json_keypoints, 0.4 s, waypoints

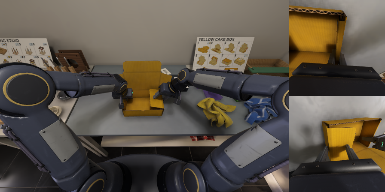R 451 -92 91, 19 44 -88, -10 90 43, 58. L 482 122 41, 33 0 -94, -1 100 0, 9. Base. Head 0 50. Camera 49 -1 591, 64 0 -77, 0 -100 0
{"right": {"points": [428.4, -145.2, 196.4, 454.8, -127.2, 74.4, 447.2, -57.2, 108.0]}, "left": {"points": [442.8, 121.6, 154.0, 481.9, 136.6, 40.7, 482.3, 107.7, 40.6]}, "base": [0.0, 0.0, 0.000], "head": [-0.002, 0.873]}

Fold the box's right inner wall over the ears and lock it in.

{"right": {"points": [432.2, -115.3, 178.7, 467.3, -120.6, 59.9, 463.2, -59.9, 72.2]}, "left": {"points": [442.9, 121.9, 153.3, 482.1, 132.2, 39.9, 482.2, 112.2, 39.9]}}
